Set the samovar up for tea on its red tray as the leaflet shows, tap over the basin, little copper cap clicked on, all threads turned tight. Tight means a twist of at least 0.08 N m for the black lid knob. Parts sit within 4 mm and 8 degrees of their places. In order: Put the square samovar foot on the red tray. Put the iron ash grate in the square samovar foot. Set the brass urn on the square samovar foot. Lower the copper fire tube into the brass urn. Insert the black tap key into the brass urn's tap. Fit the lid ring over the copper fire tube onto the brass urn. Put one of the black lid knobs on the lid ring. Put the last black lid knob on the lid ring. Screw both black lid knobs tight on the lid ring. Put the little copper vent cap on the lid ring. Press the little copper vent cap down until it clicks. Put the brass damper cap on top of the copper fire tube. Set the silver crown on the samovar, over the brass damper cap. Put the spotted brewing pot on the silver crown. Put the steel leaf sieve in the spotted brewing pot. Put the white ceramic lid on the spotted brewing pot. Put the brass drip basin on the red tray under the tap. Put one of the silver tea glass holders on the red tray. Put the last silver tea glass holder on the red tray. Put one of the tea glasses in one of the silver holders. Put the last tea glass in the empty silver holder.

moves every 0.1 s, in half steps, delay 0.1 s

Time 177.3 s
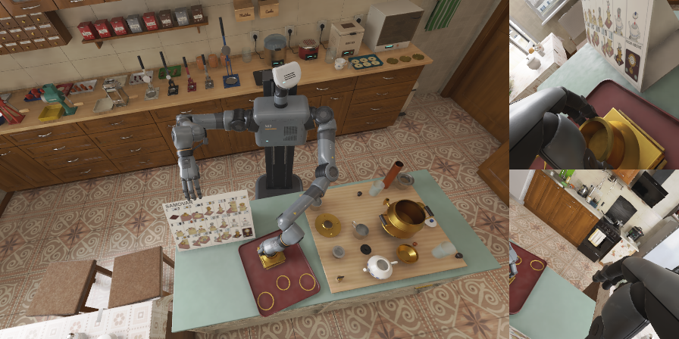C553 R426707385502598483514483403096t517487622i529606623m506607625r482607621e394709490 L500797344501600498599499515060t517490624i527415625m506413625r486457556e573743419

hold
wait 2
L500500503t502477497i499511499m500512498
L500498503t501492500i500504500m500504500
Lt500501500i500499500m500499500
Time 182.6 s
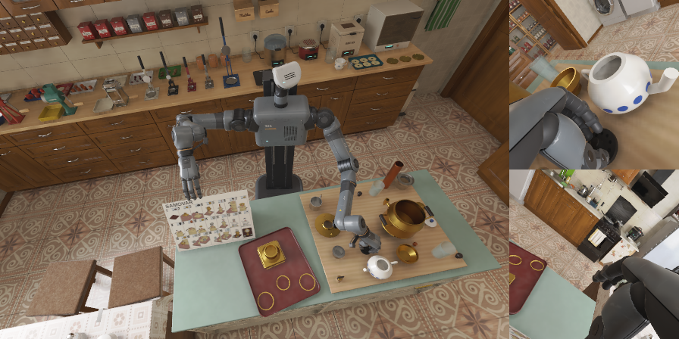C553 R426707385502598483514483403096t517487622i529606623m506607625r482607621e394709490 L618804344500600500406500533023t517473624i525434625m506434624r487459567e610761442

Lt500497500i500503500m500502500
L500502500t500495500i500505500m500505500
L500504500t500495500
Lt500495500i500505500m500505500
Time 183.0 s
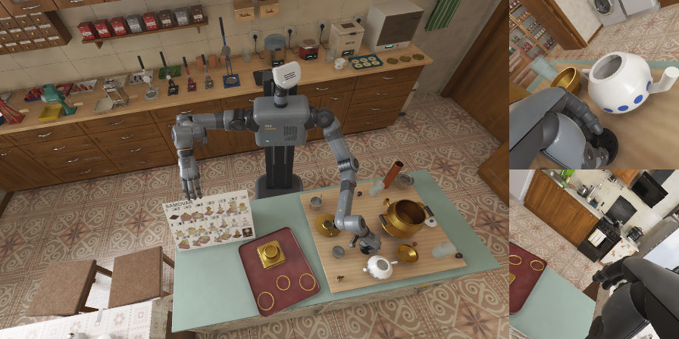C553 R426707385502598483514483403096t517487622i529606623m506607625r482607621e394709490 L618804345500600500406500533016t517470624i525437625m506437624r487459567e610761442

Lt500496500i500505500m500505500
Lt500496500i500505500m500505500
Lt500496500i500505500m500505500
Lt500499500i500502500m500501500
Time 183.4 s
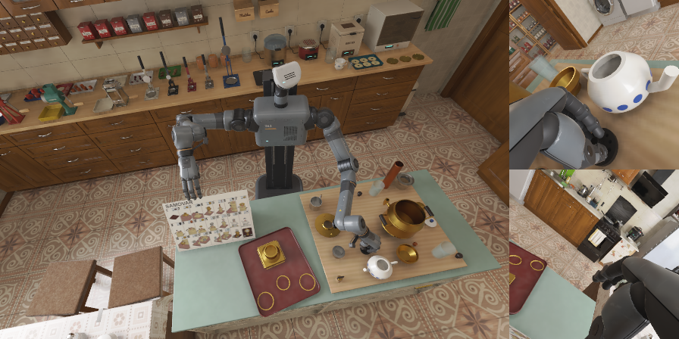C553 R426707385502598483514483403096t517487622i529606623m506607625r482607621e394709490 L618804345500600500406500533008t517466624i524442625m506442625r487459567e610761442

Lt500493498i500503499m500503499r500500499
Lt501487496i500505498m500505497r500500497
Lt501483494i499507497m500507496
L500498500r500500497
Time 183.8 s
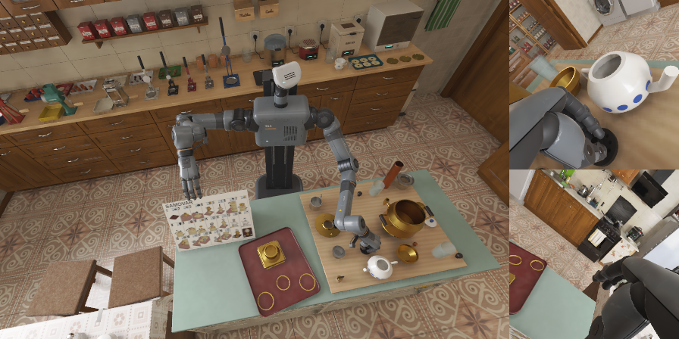C553 R426707385502598483514483403096t517487622i529606623m506607625r482607621e394709490 L618804345500600500406500533005t517465624i524443625m506442625r487459565e610761442

L500490500t502484494i499508497m500508496r500500497
L500468500t502489497i500506499m500507498r500500497
L496442501500502500500i500506498r500500497
L474416500500510500500m500507497r500500497e514482492
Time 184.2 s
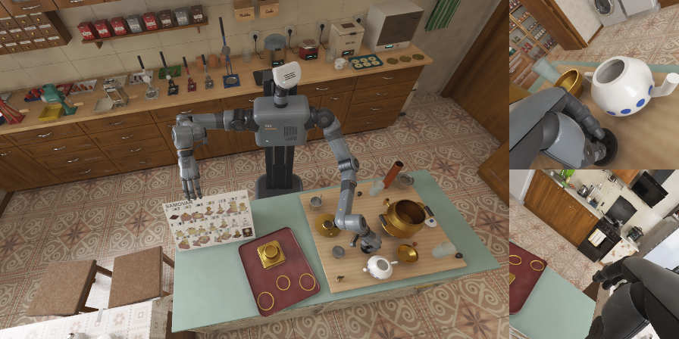C553 R426707385502598483514483403096t517487622i529606623m506607625r482607621e394709490 L618800344500600500406500533005t517464623i524443625m506442625r487459562e610761442

L449406500500520500500t501487496e511482488
L415428499500534500500t502485495i499507497m500508496r500499497e501492492
L385462500502548499500t502484494
L372482500502552499500r500499498
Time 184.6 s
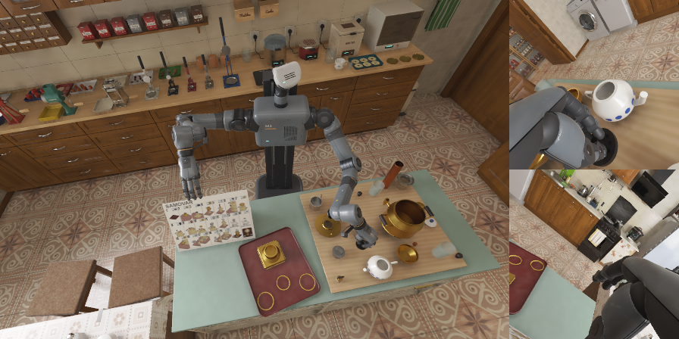C553 R426707385502598483514483403096t517487622i529606623m506607625r482607621e394709490 L607785344500600500412500547005t517464624i524444624m506443625r487459559e612758441

L369488500500554500500r500499499
L369492500498554501500r500499499
L369492500500554503500e478498485
L369492500501552502500e475494479
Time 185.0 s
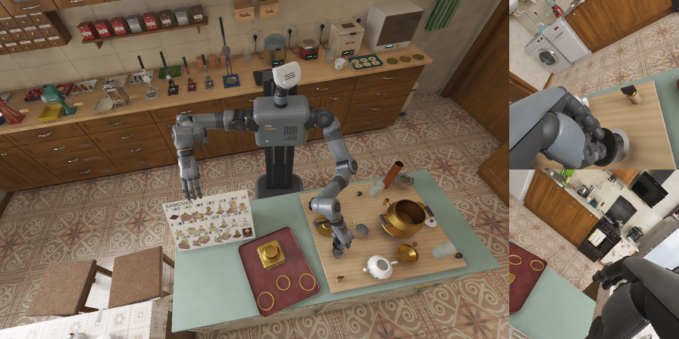C553 R426707385502598483514483403096t517487622i529606623m506607625r482607621e394709490 L575782344501600500442500581004t517464623i524444624m506442625r486457557e607760439

L371492498500552500500e468494477
L371494498500554500500e466494476
L369492500500554503500e462490474
L370492501500554503500e458486472
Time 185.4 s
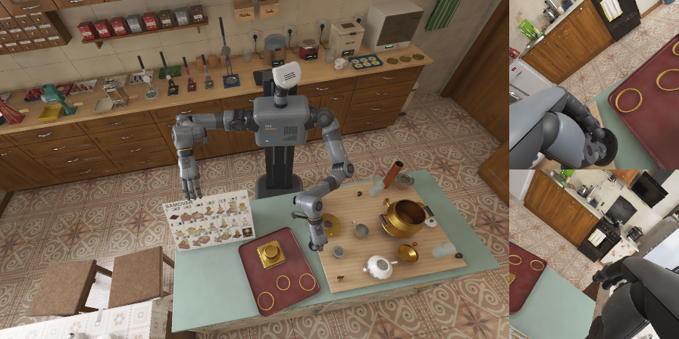C553 R426707385502598483514483403096t517487622i529606623m506607625r482607621e394709490 L547780344501600500478500598004t517464623i524444624m506442625r486457557e600759434

L370492501501554502500e453482471
L371492498501552502500
L371494498498552501500
L376502499498550501500
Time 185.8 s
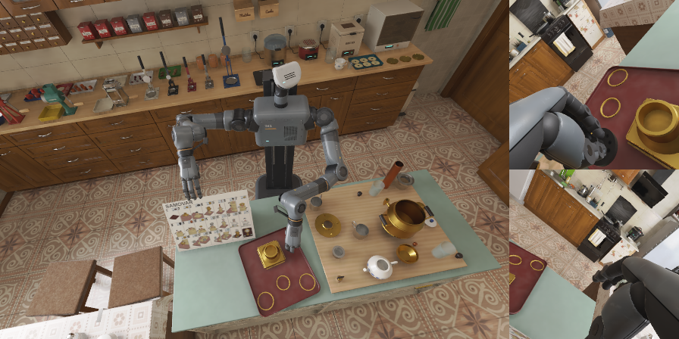C553 R426707385502598483514483403096t517487622i529606623m506607625r482607621e394709490 L518779344501600501518499598004t517464623i524444624m506442625r486457557e589755427

L390512501500546503500
L433530500500528503500
L473542498500512503500
L496532498
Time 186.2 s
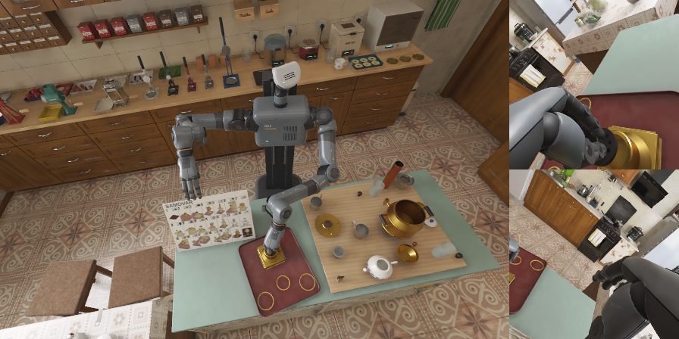C553 R426707385502598483514483403096t517487622i529606623m506607625r482607621e394709490 L499782345501600500544499590004t517464623i524444624m506442625r486457557e578751423

hold
L503500500500498500500
hold
hold
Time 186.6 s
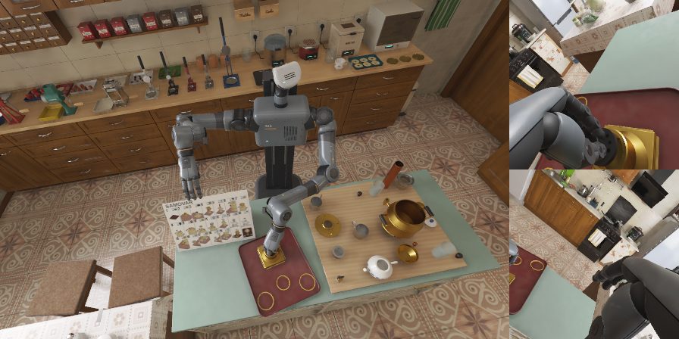C553 R426707385502598483514483403096t517487622i529606623m506607625r482607621e394709490 L499786344500600501545500589004t517464623i524444624m506442625r486457557e577752424

hold
L503510500496500498500
L503520500492500499500m500509496
L501520502
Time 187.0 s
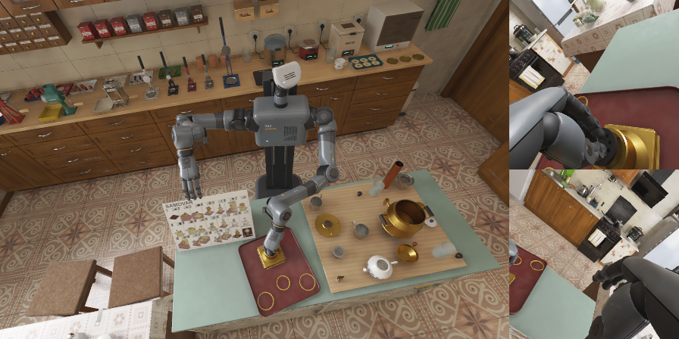C553 R426707385502598483514483403096t517487622i529606623m506607625r482607621e394709490 L499788344501600499545501589004t517464623i524444624m506442625r486457557e578753424

L501516502497500500500
L500518500
L500520500
L500522500
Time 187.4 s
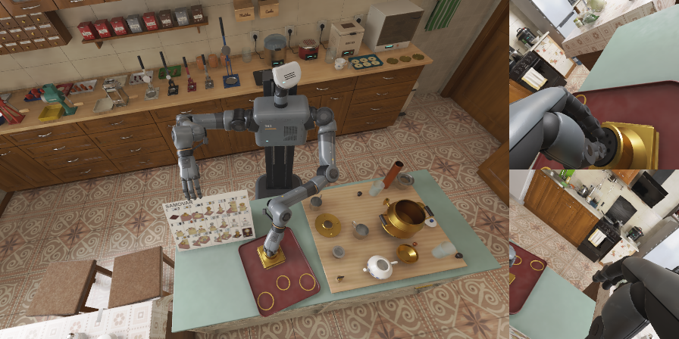C553 R426707385502598483514483403096t517487622i529606623m506607625r482607621e394709490 L499792344501600496545503589004t517464623i524444624m506443625r486457557e578755426

L500520500
L500512500
hold
L501504502
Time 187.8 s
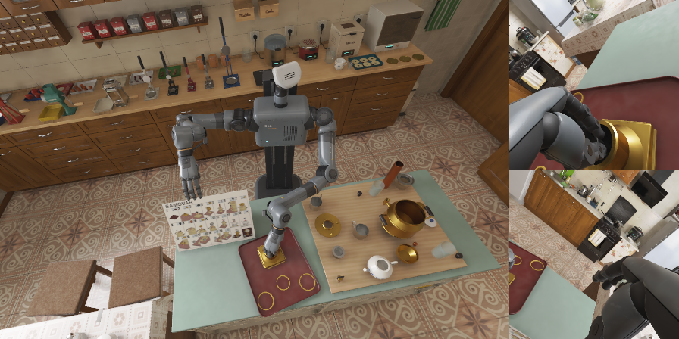C553 R426707386502598483514482403096t517487622i529606623m506607625r482607621e394709490 L499795344501600496545503589004t517464623i524444624m506443625r486457557e578756427

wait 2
Lt502488496i500506498m500507496
Lt501496499i500502499m500502499
Lt500501500i500499500m500499500
Lt500501500i500499500m500498500
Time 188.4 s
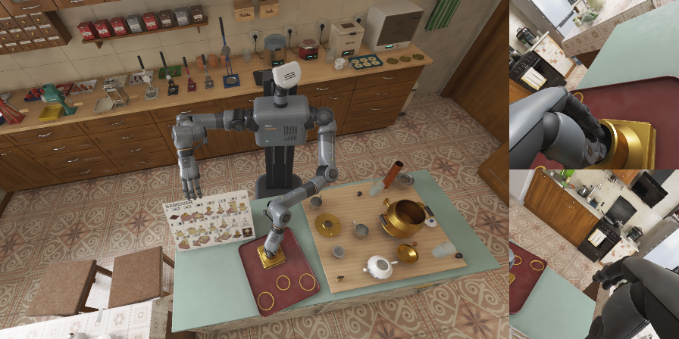C553 R426707386502598483514482403096t517487622i529606623m506607625r482607621e394709490 L499795344501600496545503589005t517465623i524444624m506443624r486457557e578756427

Lt500501500i500498500m500497500
Lt500501499i500497500m500497500
Lt500502500i500497500m500496501
Lt500502500m500495501
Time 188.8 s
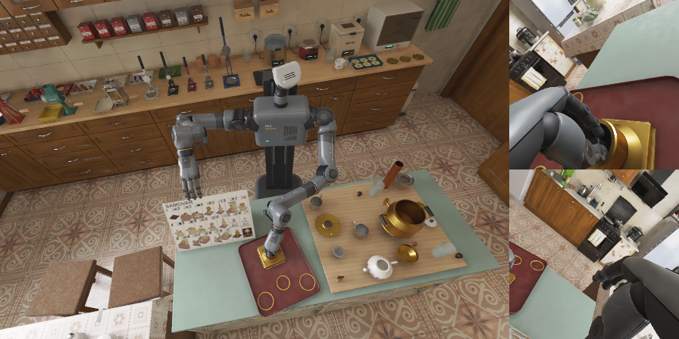C553 R426707386502598483514482403096t517487622i529606623m506607625r482607621e394709490 L499795344501600496545503589008t517467624i525441624m506442624r486457557e578756427

Lt500503500m500494502
hold
L500502500m500495502
L500500500t500503501
L500496500
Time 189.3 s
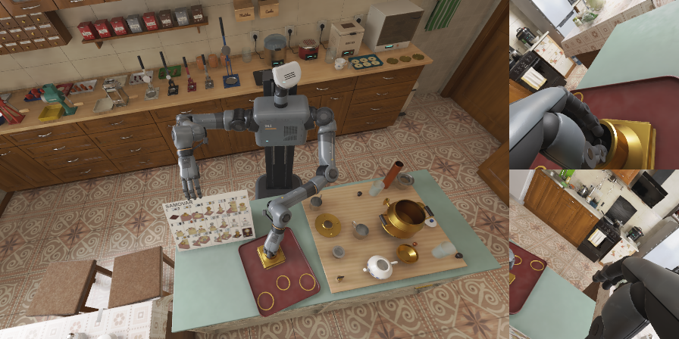C553 R426707386502598483514482403096t517487622i529606623m506607625r482607621e394709490 L499795344501600496545503589011t517467623i525439624m506440624r486457557e578756427

L500484500t499504501m500495501
L502472499
L500464500m500500499e506484488
L500468500t500499500i500499500m500503499r500501505
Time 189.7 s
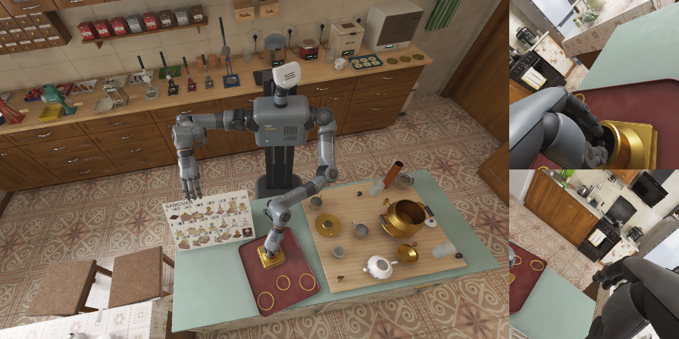C553 R426707385502598483514483403096t517487622i529606623m506607625r482607621e394709490 L499792344501600496545503589016t517470624i525439624m506435626r486457557e578755426

L500480500t500498500r500503506
Lr500502507
Lm500501500r500501505
Lr500500504
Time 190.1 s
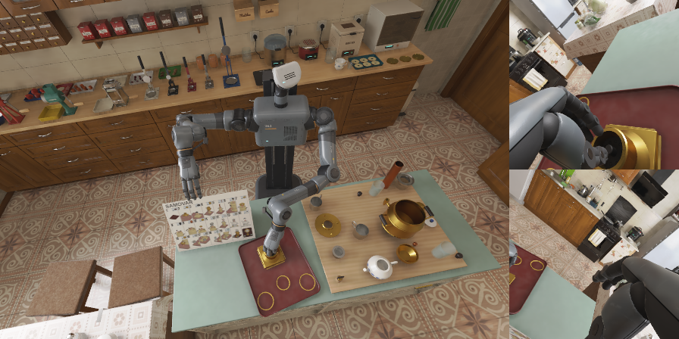C553 R426707385502598483514482403096t517487622i529606623m506607625r482607621e394709490 L499787344501600496545503589015t517469624i525438624m506437625r487459561e579753425

hold
Lt500504501i501493502m500498501r500500502
Lt500518502i502479503m500486502r500502513
Lt500533501i503467501m500476503r500490539
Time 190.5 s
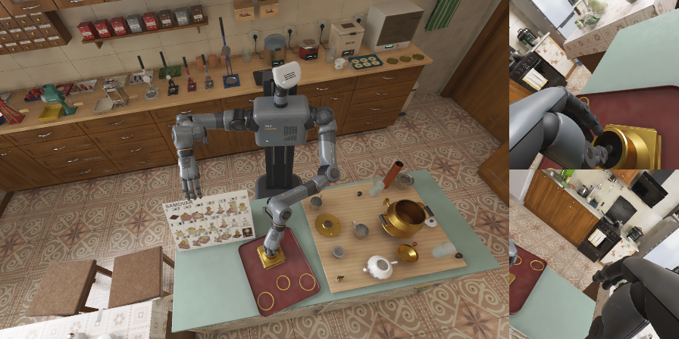C553 R426707385502598483514483403096t517487622i529606623m506607625r482607621e394709490 L499787344501600496545503589015t517469624i525437625m506438625r487460566e579753425

Lt500538498i503467498m500463500r497454553
Lt500528496i502477497r495435540
Li501487497m500480497r495444516
Lm500490498r498476501
